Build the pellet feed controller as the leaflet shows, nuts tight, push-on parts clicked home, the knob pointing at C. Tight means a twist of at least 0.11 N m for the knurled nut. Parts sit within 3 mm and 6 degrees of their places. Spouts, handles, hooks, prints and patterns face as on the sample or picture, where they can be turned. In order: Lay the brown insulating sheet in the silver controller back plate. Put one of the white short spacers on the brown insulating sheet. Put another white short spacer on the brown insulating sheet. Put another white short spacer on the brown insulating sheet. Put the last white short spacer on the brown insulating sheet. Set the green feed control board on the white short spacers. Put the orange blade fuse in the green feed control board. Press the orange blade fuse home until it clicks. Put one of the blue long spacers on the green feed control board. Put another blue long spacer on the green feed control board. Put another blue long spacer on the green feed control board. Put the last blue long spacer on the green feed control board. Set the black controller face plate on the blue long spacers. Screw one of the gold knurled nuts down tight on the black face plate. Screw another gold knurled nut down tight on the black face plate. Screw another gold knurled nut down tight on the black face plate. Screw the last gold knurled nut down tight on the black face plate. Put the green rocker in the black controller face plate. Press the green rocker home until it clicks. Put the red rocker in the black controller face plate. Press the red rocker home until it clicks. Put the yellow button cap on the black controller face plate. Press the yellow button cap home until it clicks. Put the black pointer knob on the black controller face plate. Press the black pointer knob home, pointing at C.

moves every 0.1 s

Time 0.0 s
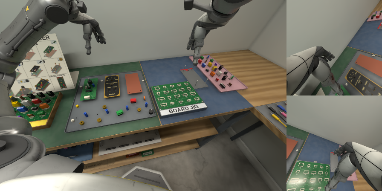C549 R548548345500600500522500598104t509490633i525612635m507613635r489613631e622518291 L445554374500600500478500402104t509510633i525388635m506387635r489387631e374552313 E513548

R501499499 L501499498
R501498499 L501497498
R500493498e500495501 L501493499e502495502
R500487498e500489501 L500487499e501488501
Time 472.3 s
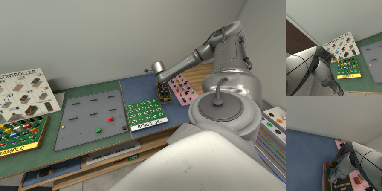C549 R532645413501600499533500594014t516529622i518572624m507547580r489544571e587540355 L351556274500600500563500423104t509510633i525388635m506387635r489387631e355553180 E461548

R500499499500444502500
R502499499500445502500
R502499499500445502500
R501498500500444501500
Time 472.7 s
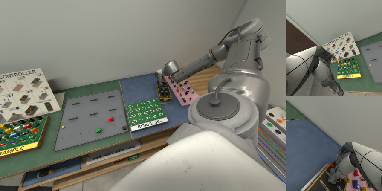C549 R532645413501600499453501589014t516529622i518572624m507547580r489544571e596537348 L351556274500600500563500423104t509510633i525388635m506387635r489387631e355553180 E461548

R501498500500444501500
R500498500500444501500e490515509
R500499499499444501500
R502500499499445500500
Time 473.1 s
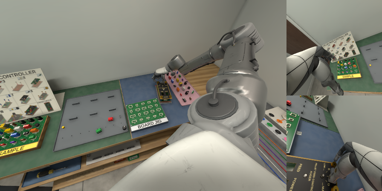C549 R532645413501600500403501525014t516529622i518572624m507547580r489544571e593542351 L350556274500600500563500423104t509510633i525388635m506387635r489387631e355553180 E461548

R500499500499445501500
R500499499499445500500e454527525
R499498499499445500500
R498497499499445499500
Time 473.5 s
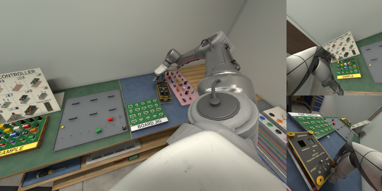C549 R532645413500600501415500447014t516529622i518572624m507547580r489544571e577552360 L351555274500600500563500423104t509510633i525388635m506387635r489387631e354553180 E461548

R498498499499444499500
R498498498500444499500
R498498497500445499500
R499497497500445499500
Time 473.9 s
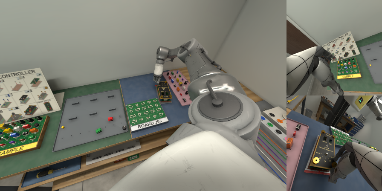C549 R532645413499600501481501402014t516529622i518572624m507547580r489544571e557559365 L351555274500600500563500423104t509510633i525388635m506387635r489387631e355553180 E461548

R499498497500444498500e462489506
R500498497500457498500
R500497498500479499500
R500498498500494499500
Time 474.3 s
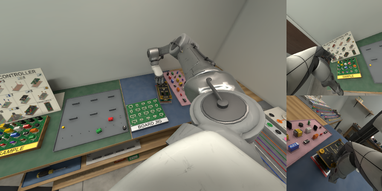C549 R532645412499600500539501408014t516529622i518572624m507547580r489544571e549554367 L351556274500600500563500423104t509510633i525388635m506387635r489387631e355553180 E461548

hold
hold
Rt500503500i500496500
R500499498t501504500i501495500
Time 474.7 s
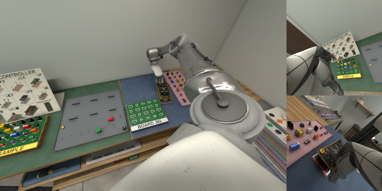C549 R532645412500600501540500408013t516530622i518571624m507547580r489544571e548554367 L351556274500600500563500423104t509510633i525388635m506387635r489387631e355553180 E461548

Rt501504500i501495500
Rt501504500i501495500
Rt500499500i500495500
Rt500499500i500495500
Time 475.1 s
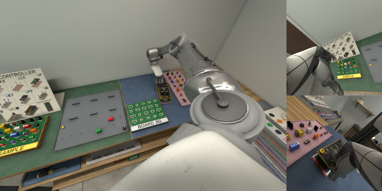C549 R532645412500600500540500408008t517532622i519565624m507547580r489544571e548554367 L351556274500600500563500423104t509510633i525388635m506387635r489387631e355553180 E461548

Rt500503500i500498499
Rt501508498i501495497m500500498r500500498
Rt501512497i502491495m500500496r500500497
Rt501512496i502490495r500500497
Rt501511496i502490495m500500497r500500497
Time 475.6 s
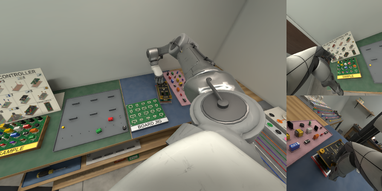C549 R532645412500600501540500408005t517535622i519564623m507547576r489544568e548554367 L351556274500600500563500423104t509510633i525388635m506387635r489387631e355553180 E461548

Rt501511497m500500497r500500497
Rt500511497m500500497r500500497
Rt501511497m500500497r500500497
R500499499500512500500t501511497m500500497r500501497
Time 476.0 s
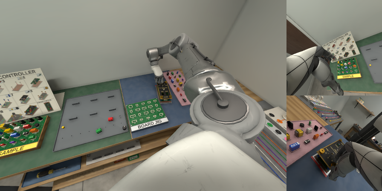C549 R532645412500600501540500408005t517535622i519564623m507547573r489544565e548554367 L351556274500600500563500423104t509510633i525388635m506387635r489387631e355553180 E461548

R500499499500534500500t501511497m500500497r500501497
R500499499500549501500t501510497m500500497r500501497
R501499500500554501500
R502499500500555501500t501510497m500501498r500501498
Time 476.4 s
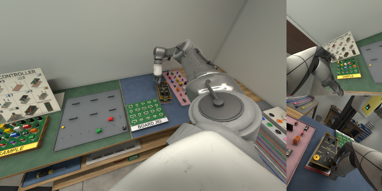C549 R532645413501600500478500402004t517536622i520565623m507547569r489545561e556560365 L351556274500600500563500423104t509510633i525388635m506387635r489387631e355553180 E461548

R502499499500555501500e545487491
R502499499500556501500
R502499499501556501500
R502499499501555501500
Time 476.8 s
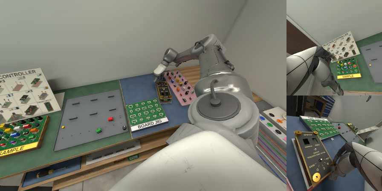C549 R532645413501600499414501450004t517536622i520565623m507548568r489546560e577552360 L351556274500600500563500423104t509510633i525388635m506387635r489387631e355553180 E461548

R502499499501555501500
R502499499501555501500
R502499498501555501500
R502499498501556501500
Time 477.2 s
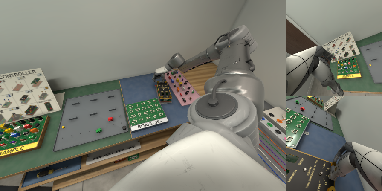C549 R532645413500600499404501528004t517536622i520565624m507548568r489546560e593542351 L351556274500600500563500423104t509510633i525388635m506387635r489387631e355553180 E461548

R502499498502556500500
R501499498502555500500
R501499497501555500500
R501499497500555499500
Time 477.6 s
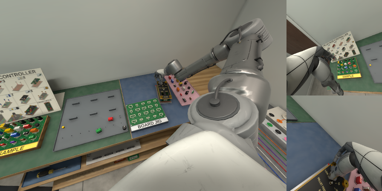C549 R532645413498600499456500590004t517536622i520565624m507548568r489546560e596537349 L351556274500600500563500423104t509510633i525388635m506387635r489387631e355553180 E461548

R501499497500555498500
R500499497501555498500
R500500497501555498500
R500499497500555498500e461511522
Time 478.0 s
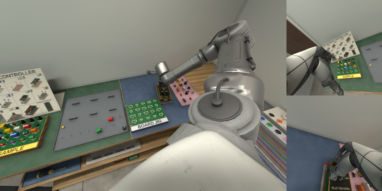C549 R532645413498600500536500593004t517536622i520565623m507548568r489546560e587541355 L351556274500600500563500423104t509510633i525388635m506387635r489387631e355553180 E461548

R500499497500555498500
R501499498500555498500e457512519
R501499498499555498500
R500499497499543498500
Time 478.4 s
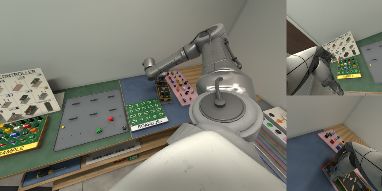C549 R532645413499600501593501537005t517535622i520564623m507548568r489546560e572545362 L351556274500600500563500423104t509510633i525388635m506387635r489387631e355553180 E461548

R500499497499521499500
hold
hold
R500499497500499499500
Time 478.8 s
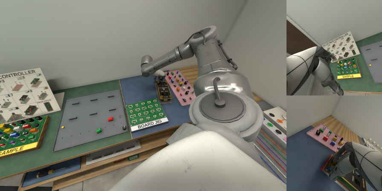C549 R532645412499600500598501519005t517535622i520564623m507548568r489546560e568546363 L351555274500600500563500423104t509510633i525388635m506387635r489387631e355553180 E461548

hold
hold
Rt500505498i500495498
Rt500499500i500499500
Ri500501500
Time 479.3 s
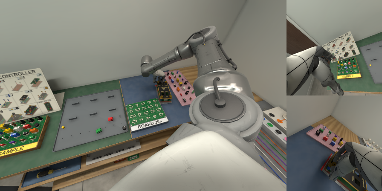C549 R532645412500600500598500519006t517534622i519566624m507548568r489546560e568546363 L351555274500600500563500423104t509510633i525388635m506387635r489387631e355553180 E461548

hold
R500499498t500499500i500501500
hold
Rt499495500i499505500m500500501r500500501
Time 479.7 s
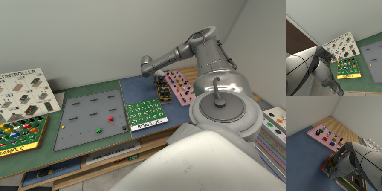C549 R532645412500600500598500519009t517533622i519567624m507548568r489546560e568547363 L351555274500600500563500423104t509510633i525388635m506387635r489387631e355553180 E461548

Ri499506499m500499506r500498505
Rt500497500r500498508
Ri499502500m500500506r500498508
R501499499500488500500m499500506r500499506
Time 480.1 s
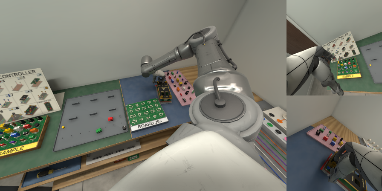C549 R532645412500600500598500522015t516529622i518573623m507548575r489543568e568547363 L351555274500600500563500423104t509510633i525388635m506387635r489387631e355553180 E461548

R501499500500466500500m499500506e518491494
R502499500500450501500i500499500r500500502
R501499498500445501500m500500502
R501499498501445501500e536489483
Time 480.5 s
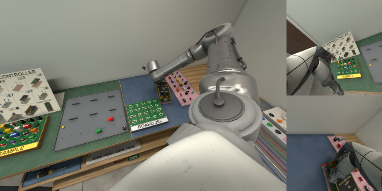C549 R532645413501600500560500580014t516529622i518572624m506547580r489543571e579543359 L351556274500600500563500423104t509510633i525388635m506387635r489387631e355553180 E461548

R501499499501444501500
R501499499500444501500
R501499499500444501500
R501499499500444502500
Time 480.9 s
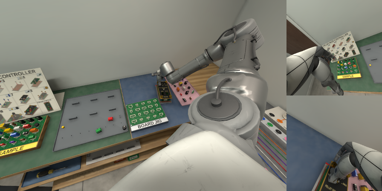C549 R532645413501600500482500598014t516529622i518572624m507547580r489543571e593538351 L351555274500600500563500423104t509510633i525388635m506387635r489387631e355553180 E461548

R501498499500444502500
R502498499500444501500
R501499500500444501500
R501498500499445501500e489515510
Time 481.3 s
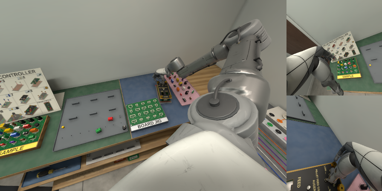C549 R532645413501600501415500553014t516529622i518572624m507547580r489543571e596538349 L350555274500600500563500423104t509510633i525388635m506387635r489387631e354553180 E461548

R501499500499445501500
R502500499499445500500
R500499499499444501500
R499498499499444500500
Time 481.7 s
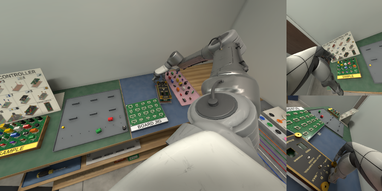C549 R532645413500600501403500474014t516529622i518572624m507547580r489543571e587548355 L351555274500600500563500423104t509510633i525388635m506387635r489387631e354553180 E461548

R499498499499445500500
R499498499499445499500e441528521
R498498499500445499500
R498497499500444499500
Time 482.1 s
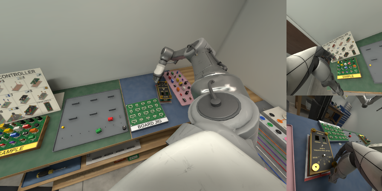C549 R532645413499600501452500412014t516529622i518572624m507547580r489543571e566558363 L351555274500600500563500423104t509510633i525388635m506387635r489387631e355553180 E461548

R498498497500444499500
R498498497500445498500
R499497497500445498500
R500497497499457498500
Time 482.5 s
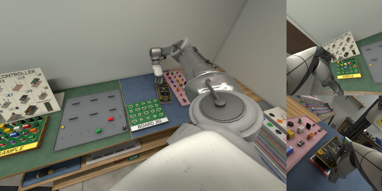C549 R532645413499600500530501405014t516529622i518572624m507547580r489543571e550558366 L351555274500600500563500423104t509510633i525388635m506387635r489387631e355553180 E461548

R500497497499478499500
R500498498500494499500
hold
hold
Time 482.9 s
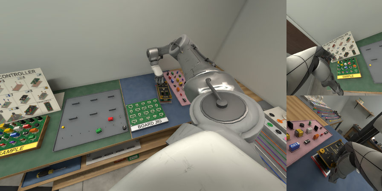C549 R532645412500600500540500408014t516529622i518572624m507547580r489543571e548555367 L351555274500600500563500423104t509510633i525388635m506387635r489387631e355553180 E461548

Rt500503500i500497500
Rt501505500i501495500
hold
Rt501505500i501495500
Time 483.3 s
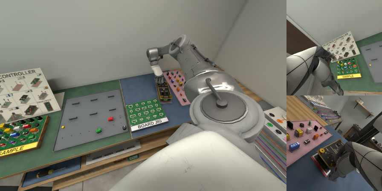C549 R532645412500600500540500408008t517533622i519568624m507547580r489543571e548556367 L351555274500600500563500423104t509510633i525388635m506387635r489387631e355553180 E461548

Rt500499500i500495500
Rt500499500i500495500
Rt500502500i499499500
Rt501507499i501496498m500500499r500500499
Rt501511497i501493496m500500496r500500497
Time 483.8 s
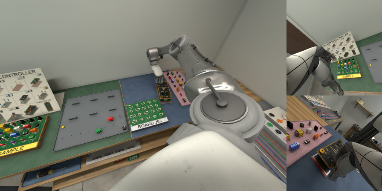C549 R532645412500600500540500408006t517534623i519565624m507547579r489543570e548556367 L351555274500600500563500423104t509510633i525388635m506387635r489387631e355553180 E461548

Rt501512496i502490495
Rt501511496m500500497r500500497
Rt501512496i502490495m500500497r500500497
Rt501512497m500500497r500500497
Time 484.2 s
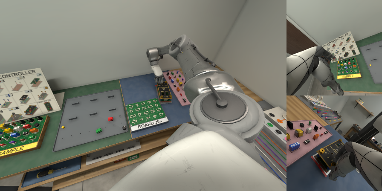C549 R532645412500600500540500408005t517535622i519564623m507547575r489543566e548556366 L351555274500600500563500423104t509510633i525388635m506387635r489387631e355553180 E461548

Rt501512497i501490496m500500497r500500497
R501499499500512500500t501512497m500500497r500501497
R500499499500534500500t501511496m500500497r500501497
R501499499501549500500t501511496m500500497r500501497e516519497
